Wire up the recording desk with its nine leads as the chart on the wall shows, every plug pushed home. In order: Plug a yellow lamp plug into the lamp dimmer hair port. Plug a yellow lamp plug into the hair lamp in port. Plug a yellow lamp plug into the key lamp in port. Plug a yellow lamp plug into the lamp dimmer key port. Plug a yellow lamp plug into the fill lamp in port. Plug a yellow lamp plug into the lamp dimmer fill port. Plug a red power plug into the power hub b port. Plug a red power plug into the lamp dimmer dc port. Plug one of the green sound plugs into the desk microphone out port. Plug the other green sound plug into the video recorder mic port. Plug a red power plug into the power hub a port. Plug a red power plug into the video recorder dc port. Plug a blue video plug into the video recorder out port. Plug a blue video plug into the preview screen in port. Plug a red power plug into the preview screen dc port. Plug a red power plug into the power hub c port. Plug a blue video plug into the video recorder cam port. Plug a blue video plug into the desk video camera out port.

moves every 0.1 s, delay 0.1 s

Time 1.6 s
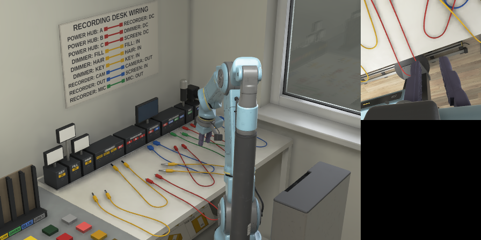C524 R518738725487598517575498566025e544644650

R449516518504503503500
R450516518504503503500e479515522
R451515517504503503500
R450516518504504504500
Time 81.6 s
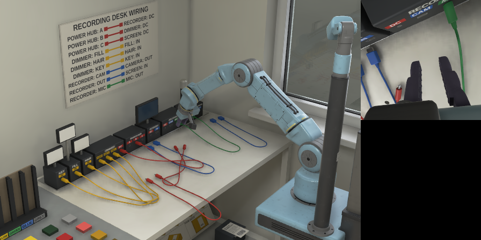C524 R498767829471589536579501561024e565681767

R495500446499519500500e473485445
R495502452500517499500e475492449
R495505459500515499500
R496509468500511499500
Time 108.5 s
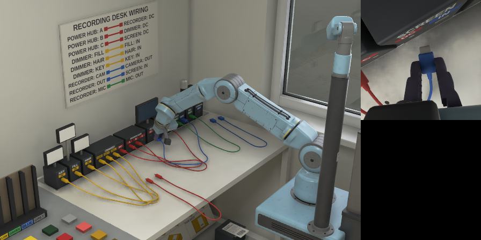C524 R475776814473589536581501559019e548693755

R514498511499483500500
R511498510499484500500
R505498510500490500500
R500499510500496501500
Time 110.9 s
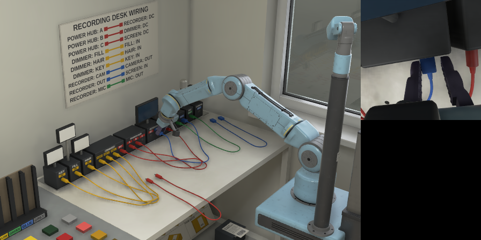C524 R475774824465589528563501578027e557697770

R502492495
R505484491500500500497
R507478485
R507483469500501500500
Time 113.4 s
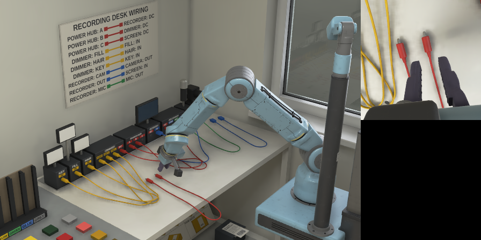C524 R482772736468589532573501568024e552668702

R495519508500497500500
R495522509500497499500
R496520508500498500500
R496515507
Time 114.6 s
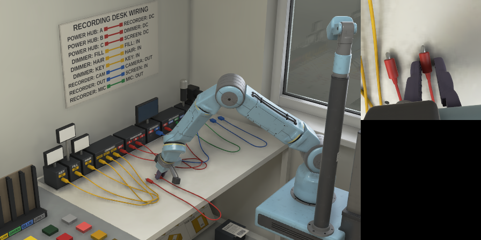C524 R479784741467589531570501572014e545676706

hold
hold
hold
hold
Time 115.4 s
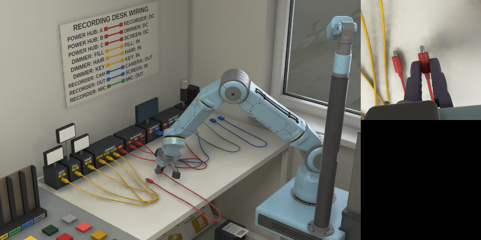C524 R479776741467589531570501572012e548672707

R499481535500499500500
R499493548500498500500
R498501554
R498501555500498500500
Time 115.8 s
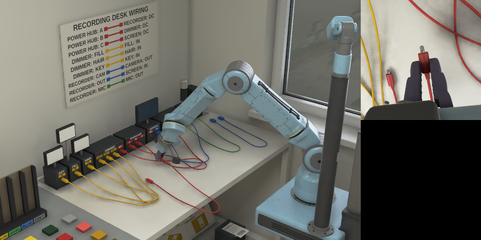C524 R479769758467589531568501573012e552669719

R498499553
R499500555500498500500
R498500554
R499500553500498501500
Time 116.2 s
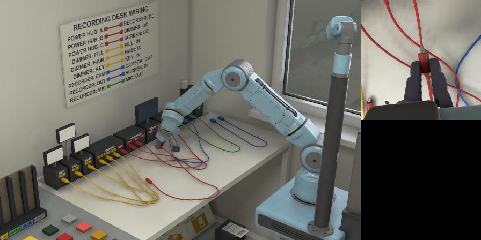C524 R477769782466589530566500575012e553673738

R498500553500498501500
R499501552500498500500
R498503546
R497507536500499500500
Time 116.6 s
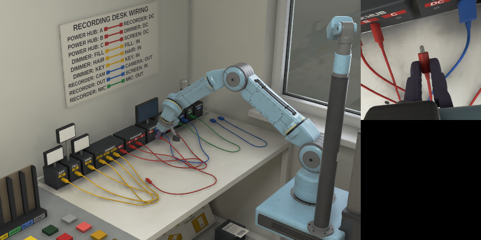C524 R476770805465589528564501577012e556682756

R495513523
R495516512
R497511504
hold
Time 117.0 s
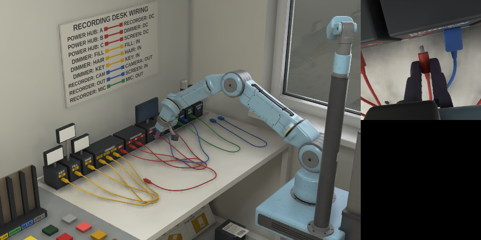C524 R474775813465589528564501577012e555691764

hold
hold
R496500502
R493500505500499501500
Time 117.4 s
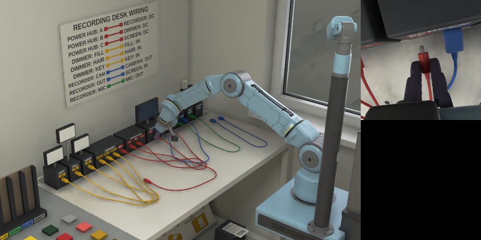C524 R474775813465589528564501577012e555692764

R492501505
R494499505
R495499504
R493501505
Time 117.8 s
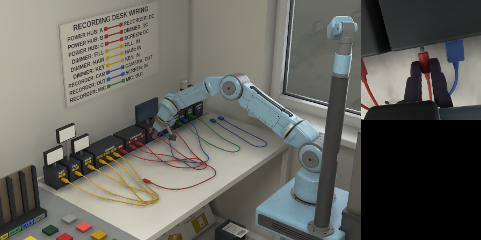C524 R472775815464589528563501577012e554695765

R492500505
R492500506
R492501506
hold
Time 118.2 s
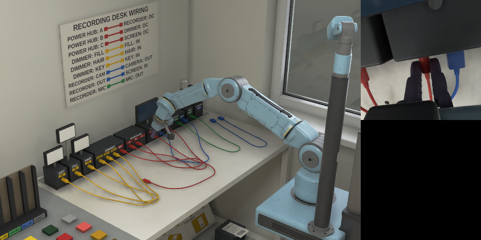C524 R470775817465589527563501577012e553698766

hold
R497500501
R499500500501500501510
R499500500501500501508
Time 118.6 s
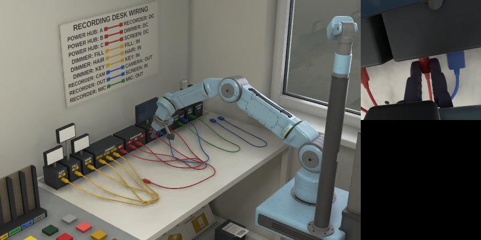C524 R470775817464589528563501577012e553698766

hold
R501501500
R501500499
R501497497
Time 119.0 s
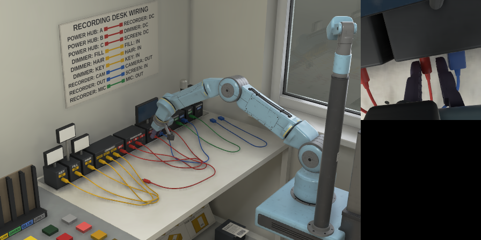C524 R470775817464589528563501577020e553697765

R501492495500500500504
R504483491
R507477485e510475493
R505482469
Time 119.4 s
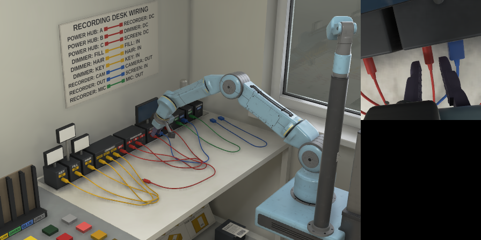C524 R471770813464589528563501577024e554693764

R501491454500499500500
R498497446
R499499446
R499500447499499499500
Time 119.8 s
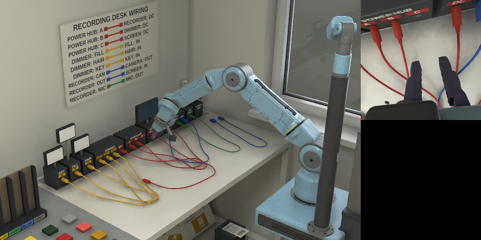C524 R472766794463589528563501578024e555681754

R499500446
R499500447
R499500446
R499500446500499500500
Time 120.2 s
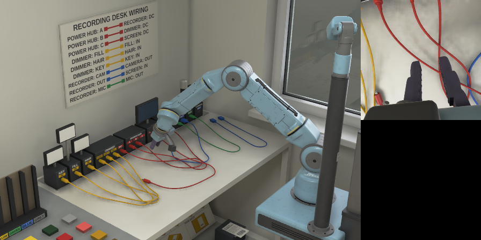C524 R472766770464589527562501578024e553673738

R499501445
R499500446
R499501447
R499504450500499500500
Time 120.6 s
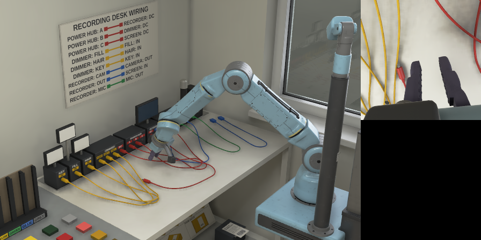C524 R472767747463589527561502579024e551669721

R499508455
R499512464
R499513476
R499508489
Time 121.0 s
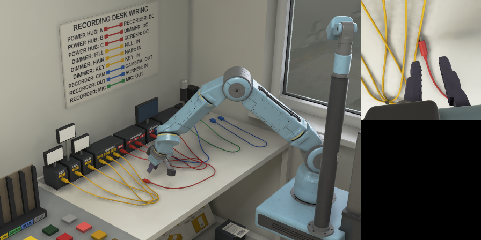C524 R472770729463589527561501579024e550669706

R500503496
hold
hold
R511502495500498500494
R519505491500496500500
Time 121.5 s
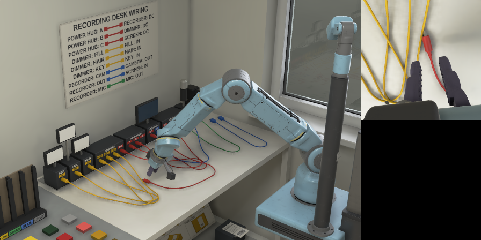C524 R472772727463589527561501579024e549671704

R512513495500496500500
R499523503
R492526507
R489521508
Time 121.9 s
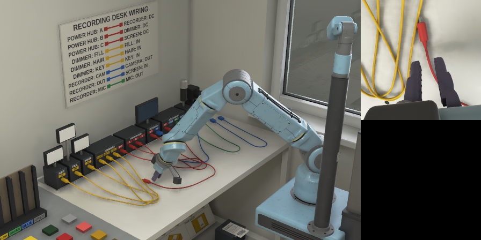C524 R476778726462589525557501582018e548672701

R487512510
R485505510500499500500
R488500509
R491500508
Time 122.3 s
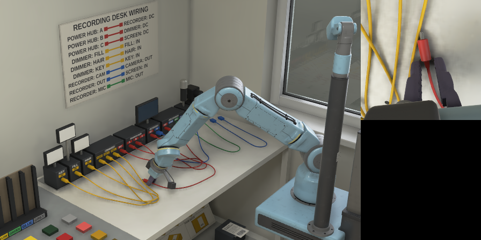C524 R471784729462589525557501582018e543678705

R495500505
hold
hold
R500499500500500500482
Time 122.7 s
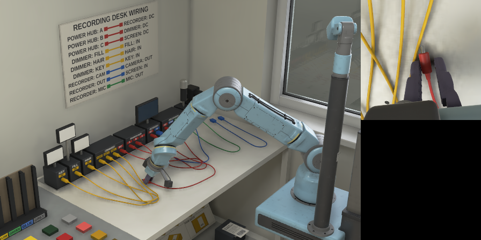C524 R468784732462589525556501583018e542679708

hold
hold
hold
hold
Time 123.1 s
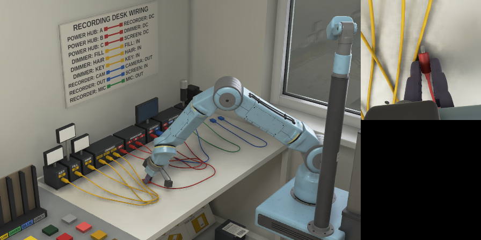C524 R468783732462589525557501582013e542679708

hold
R500487500
R500473501
R500466508
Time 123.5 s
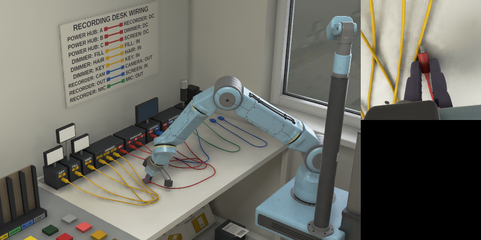C524 R468781732462589525557501582012e543678708

R499470517
R499482533500501500500
R500493547500502500500
R500500554500502500500e502506540
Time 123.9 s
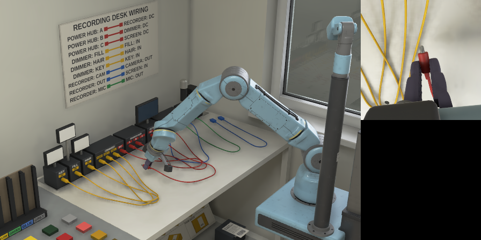C524 R468769739462589525557501582012e548672715

R500500553500502500500
R500500553500502500500
R500500553500502500500
R500500553500502500500
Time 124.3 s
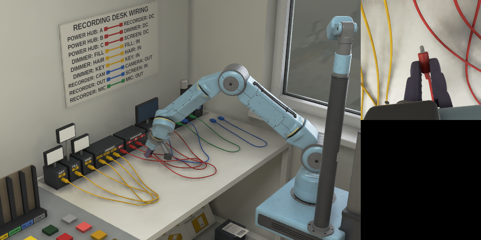C524 R467769763463589526559501580012e549675732

R500500554500502500500
R500500552500502500500
R500501551500502500500
R499504545500502500500
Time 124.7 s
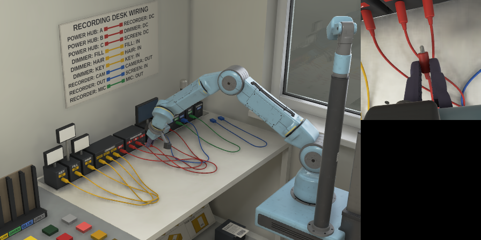C524 R467769786464589527562501579012e551682747

R498507535
R497512522
R496516512
R496511504
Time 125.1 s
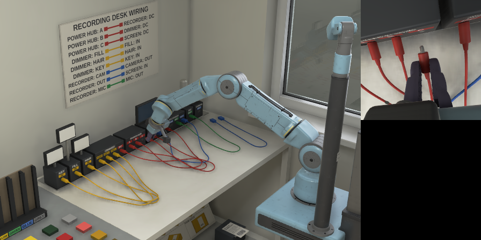C524 R466772801465589527563501578012e550691757

R498504501
hold
hold
R497500502500501500500
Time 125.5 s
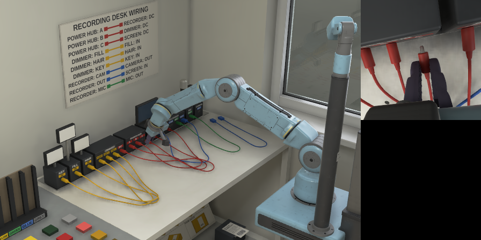C524 R465775802465589528563501578012e549693758

R495499505499501500500
R494500505
R495500505
R494500504
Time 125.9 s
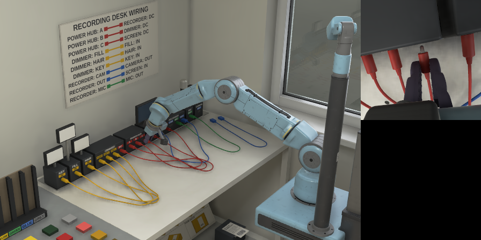C524 R463775804465590527564502577012e548696759

R494500505
R493500506
R492500506
hold
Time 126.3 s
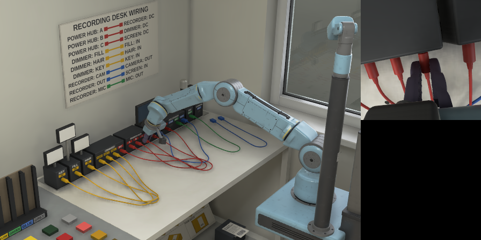C524 R462775805466590527564502577012e547699759

hold
R496500503
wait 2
R498500502
R499500500501499501510
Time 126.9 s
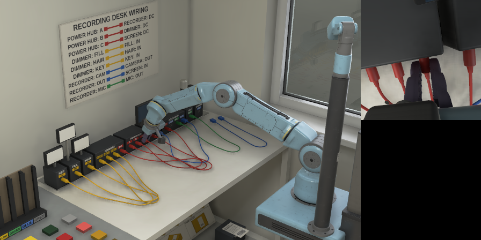C524 R461775806466590527564502577012e547700759

R500500500501499500509
hold
hold
hold
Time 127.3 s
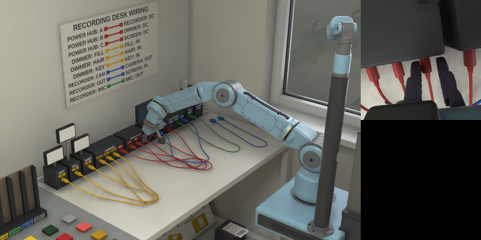C524 R461775805465590527563501577021e547700759

R501497498
R502492496500501500510
R508482495
R515477499
R527482515500502500500
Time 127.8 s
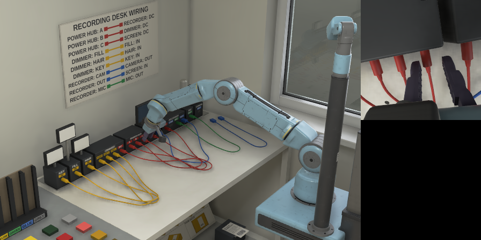C524 R462771804466590527564501577031e548695758

R537492530500504500500
R543497538500505500500
R543499537500505500500
R543500538500505500500e528491523
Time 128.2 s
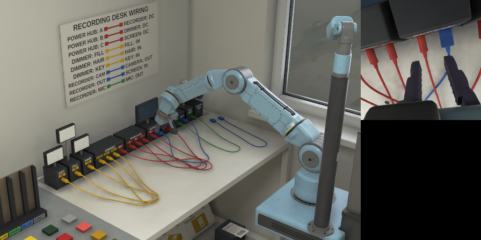C524 R477766815467590529568501574031e558686763

R543500538500504500500e528494524
R543499539500504500500
R542500537500505500500
R542501537500505500500
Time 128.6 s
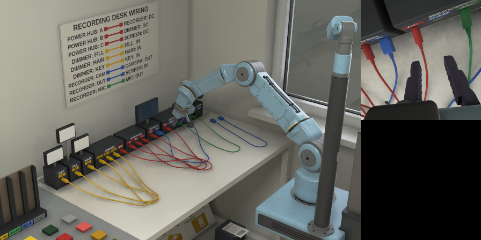C524 R495766832469589532572501569031e569683772

R543500537500505500500
R543500538500505500500
R543500538500505500500
R543500537500504500500
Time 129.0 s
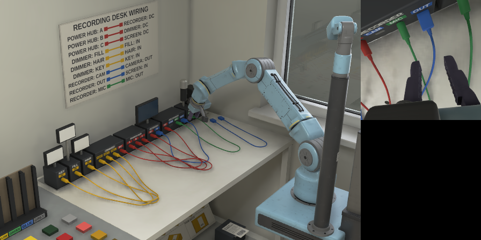C524 R514766848471589534577501563031e580683780

R542501536500504500500
R540504536500505500500
R536508532500505500500
R528513525
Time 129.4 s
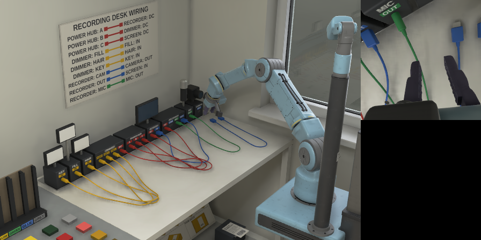C524 R531766864473589536582501558031e590686788

R519514517500502500500
R509510508
hold
hold
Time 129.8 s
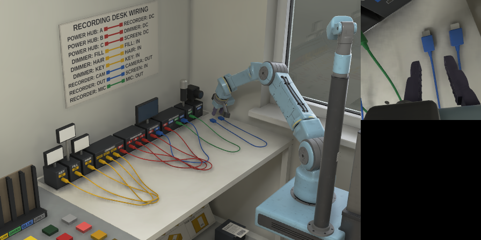C524 R540772873475590536583501555031e595692793

R500500500
R500502501
R498510505501499500500
R495519508501498500500
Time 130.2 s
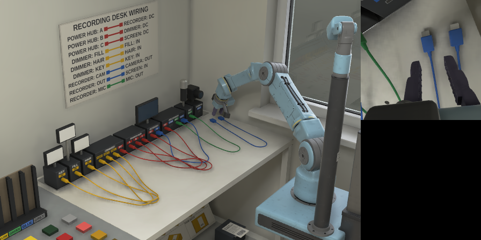C524 R540772873475589537583501555031e595692793

R494522510500498500500
R495518509
R496514507500499500500
R497511505
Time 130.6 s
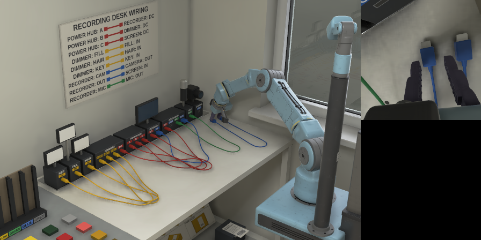C524 R538781877474589536582501557031e593701796

R499506503
hold
hold
R500500500500500500469
hold
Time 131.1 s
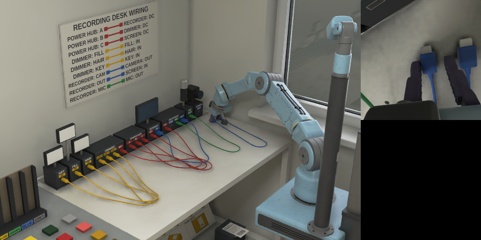C524 R537783878474589536582501557031e592704797

hold
hold
hold
hold
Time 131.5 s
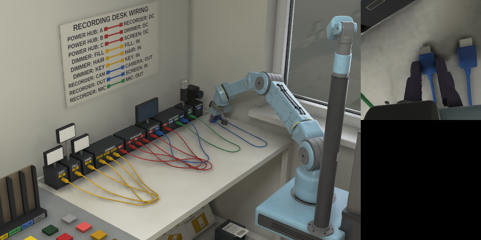C524 R537783878474589536582501557019e592704798

hold
hold
R500486500
R499472499
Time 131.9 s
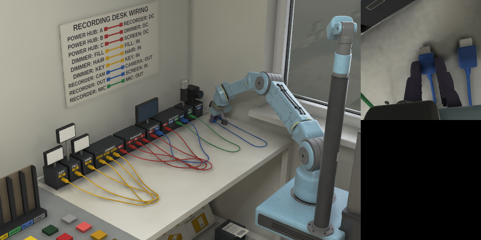C524 R537783878474589536582501557018e592704797

R495465495
R488469489500498500500
R477482478500495500500
R467493469500493500500
